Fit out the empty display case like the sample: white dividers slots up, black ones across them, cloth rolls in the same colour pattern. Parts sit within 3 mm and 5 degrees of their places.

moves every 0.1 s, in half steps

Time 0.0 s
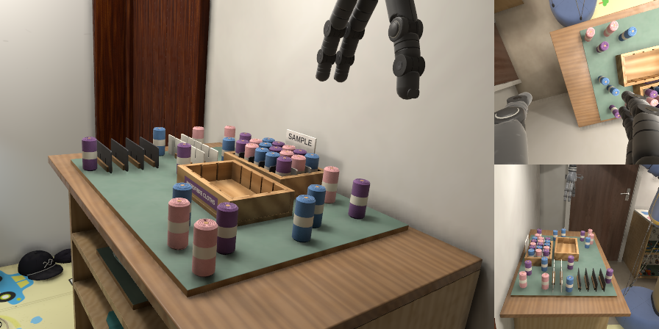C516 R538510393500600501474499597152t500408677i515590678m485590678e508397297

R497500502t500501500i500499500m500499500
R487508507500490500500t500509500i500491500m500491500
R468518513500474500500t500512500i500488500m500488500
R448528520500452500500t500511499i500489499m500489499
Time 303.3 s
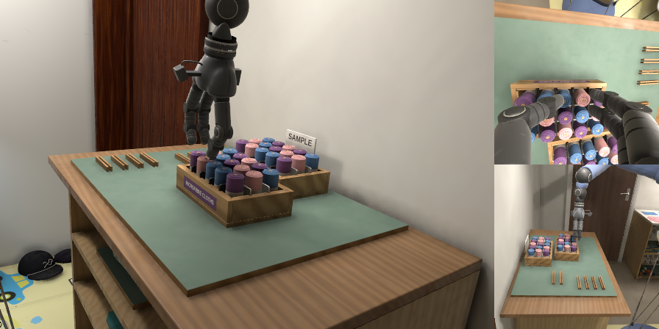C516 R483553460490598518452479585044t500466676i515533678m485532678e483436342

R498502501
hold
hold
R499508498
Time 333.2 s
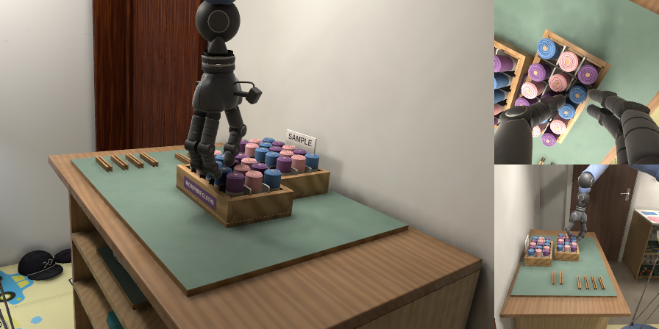C516 R491560451507599511445513418039t500469676i515530678m485530678e482426345

R498512501
R496510501
R497506502
hold
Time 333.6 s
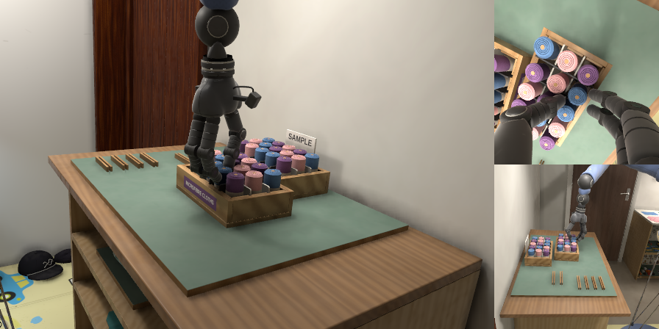C516 R491562451507599511445513418039t500469676i515530678m485530678e483427346

hold
R497500500
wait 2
Ri500499500m500499500
Rt500505500i500495500m500495500
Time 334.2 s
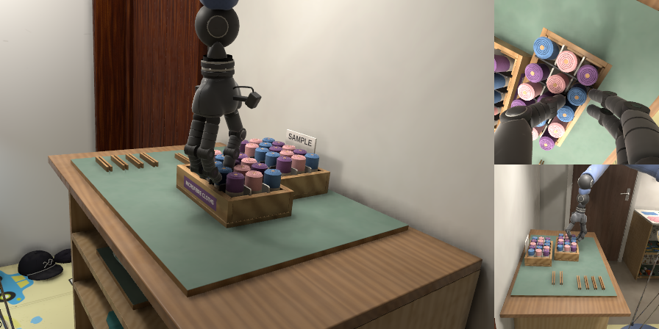C516 R491562451507599511445513418039t500469676i515530678m485530678e483427345

hold
Ri500495500m500495500
Rt500501500i500498500m500499500
Rt500504499i500496499m500497499
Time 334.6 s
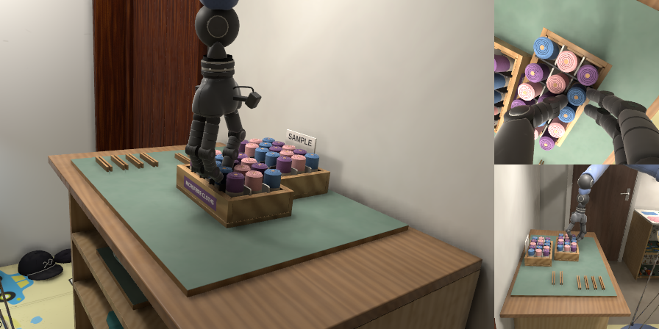C516 R491562451507599511445513418030t500473676i515526678m485524678e483427345

Rt500506498i500495498m500496498
Rt500504499i500497499m500498499
Ri500497499m500499500
Rt500502500i500496499
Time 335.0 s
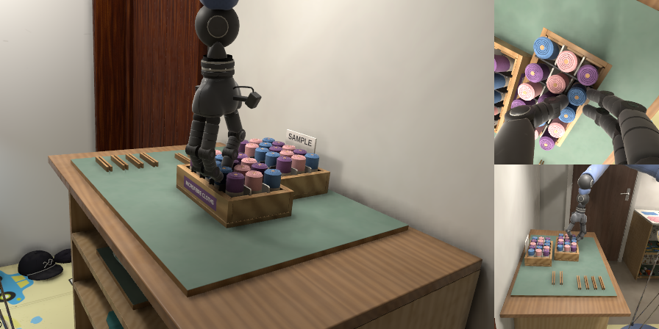C516 R491562451507599511445513418026t500475676i515526678m485522677e483427345

hold
hold
Rt500503499m500499500
R498498501i500495499
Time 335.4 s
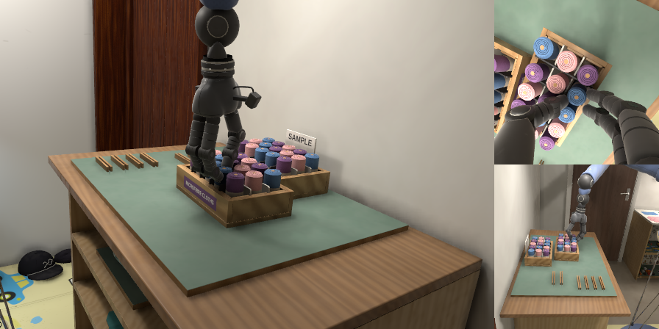C516 R491562451507599511445513418026t500475676i515525678m485522677e483427345

R498496501t500504499
R498494501m500499500
R501496502
Ri500494499m500499500
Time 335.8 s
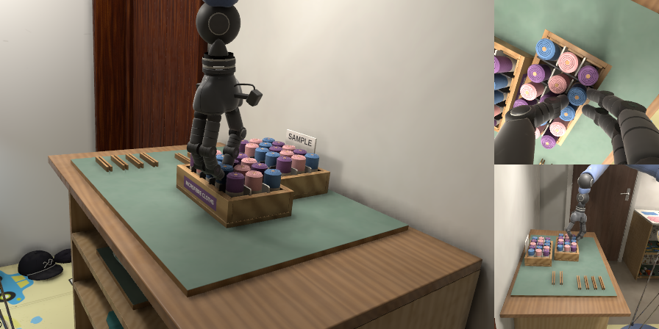C516 R492561451507599511445513418025t500475676i515526678m485521677e482427345

R498504501t500504499
R498506501
R498506501
R498504501t500503499
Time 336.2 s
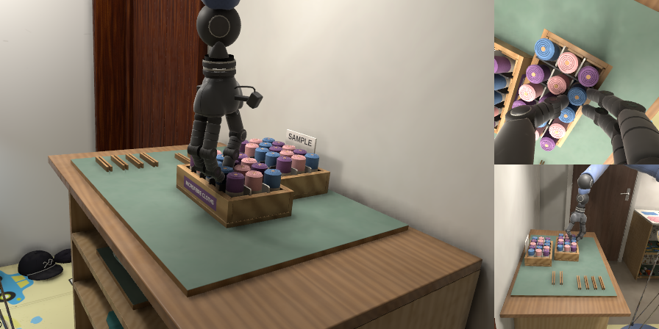C516 R492562451507599511445513418025t500475676i515525679m485520677e483427345

Ri500495498
Rt500502499m500501500
hold
Rt500503499m500500501
Rt500502499i500497499m500499500
Rt500501500i500499500m500499500
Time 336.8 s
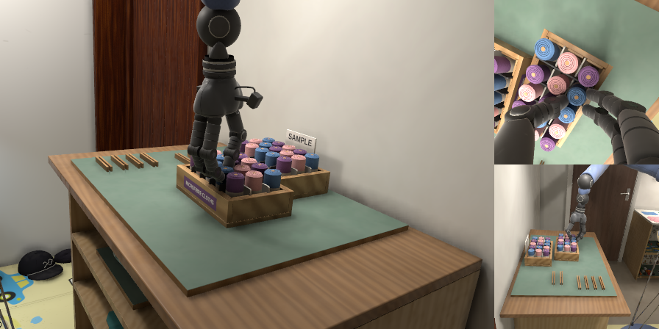C516 R492562451507599511445513418026t500475676i515525678m485521678e483428345

Rt500499500i500501500m500501499
Rt500497500i500503500m500503500
Rt500496500i500504500m500505500
Rt500496500i500504500m500505500
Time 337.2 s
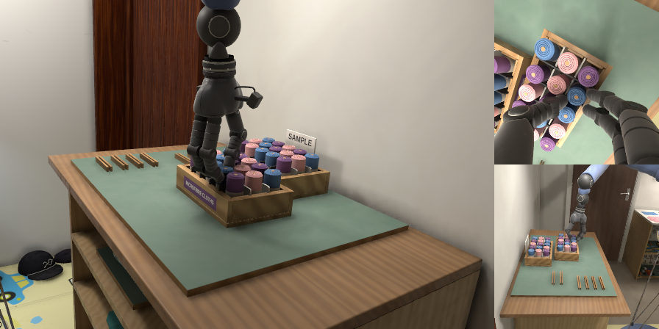C516 R492562451507599511445513418031t500472676i515528678m485523677e483428345

hold
Rm500504500
hold
hold
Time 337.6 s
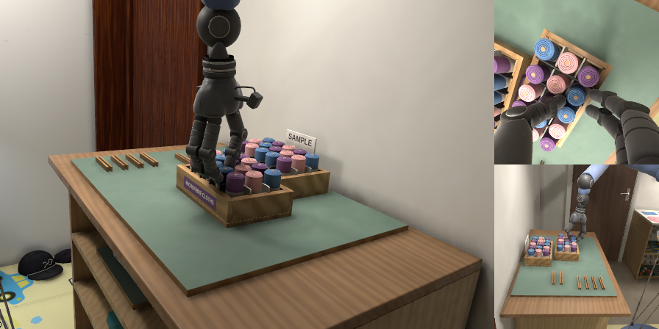C516 R492562451507599511445513418037t500469676i515530678m485528677e483428345

hold
R497496502499498498500
R497488502
R497484502
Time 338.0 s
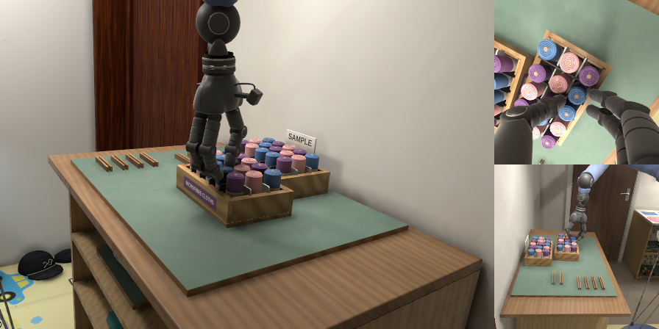C516 R492560451508599511446513417037t500469676i515530678m485528677e482427346

R498482501
R498482501m500501501
R497482502t500499500
Rm500501501
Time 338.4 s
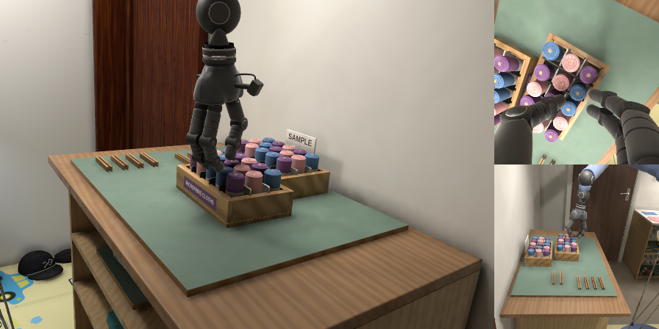C516 R492556451508599511446513417038t500469676i515530678m485529678e482424345

Rm500501500
R498500501
hold
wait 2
R503490505500534500500t500501500i500498499m500499500
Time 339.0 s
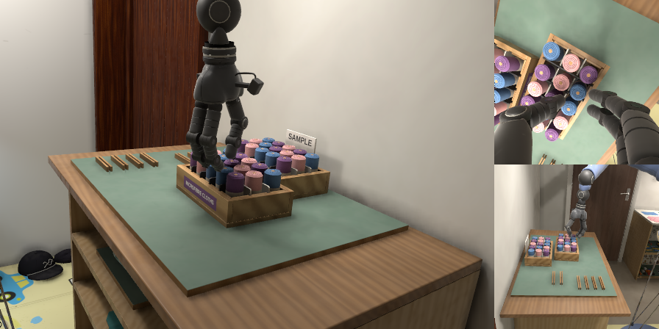C516 R492556451508599511446513417039t500468676i515530678m485530678e482424345

R511480509500568500500t500504499i500495499m500496499e502488516
R515484511500580500500t500501500i500498500m500499500e505486531
R517490510498586501500i500501500
R517494510498590501500
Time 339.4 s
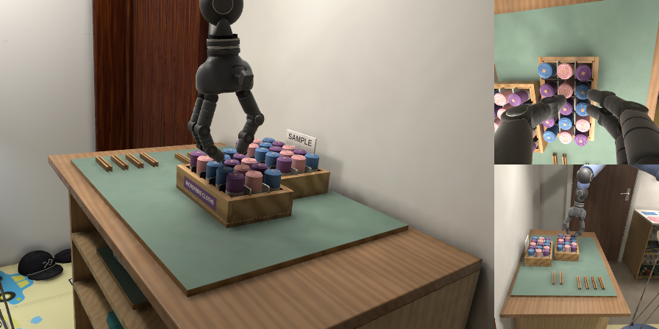C516 R495553453512599505409513461035t500470676i515528678m485528678e483422351

R517496510498592501500e511502536
R517498510498594501500m500501500e511502539
R517498510499594498500e511508536
R515498511500594500500e510510527
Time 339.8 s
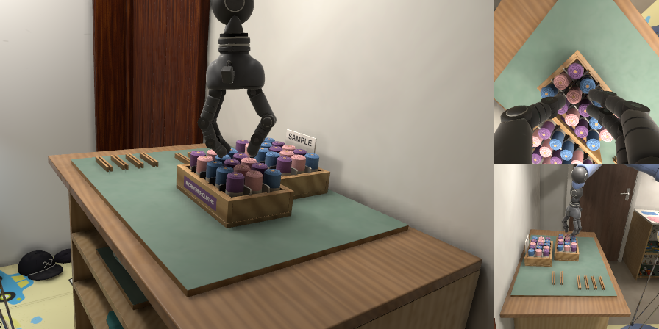C516 R500552454511599496406512531037t500470676i515530678m485529678e486424359

R515498511500596500500e510514527
R517500507500596500500e507510524
R517500510500594500500e502486528
R517500510500592500500e501484526
